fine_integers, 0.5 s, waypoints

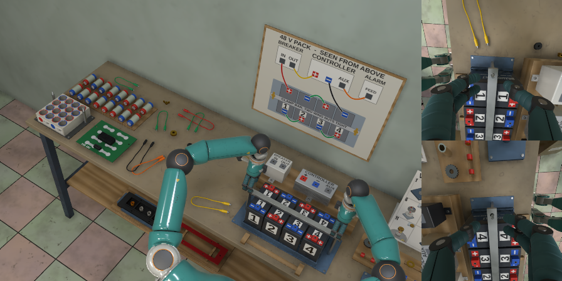R 579 -184 179, 0 0 -100, -100 0 0, 39, tips 0 -29 145, 12 28 146, -12 28 146. L 575 179 179, 0 1 -100, 100 0 0, 40, tips 0 29 146, 12 -28 147, -12 -28 147. Base. Camera -488 -217 1603, 60 34 -73, 54 -84 5
57862,-18388,17918,-22159,22199,17,3931,0,-2877,14547,1151,2760,14627,-1152,2768,14638,57511,17904,17894,-22152,-22237,-90,3951,0,2900,14574,1151,-2759,14662,-1152,-2762,14673,0,0,0

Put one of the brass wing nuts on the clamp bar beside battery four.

57920,-18404,18106,-22162,22185,4,3980,0,-2865,14535,1152,2773,14621,-1152,2781,14632,57537,17892,18206,-22161,-22249,-104,3979,0,2875,14570,1152,-2773,14656,-1152,-2776,14667,16,0,0
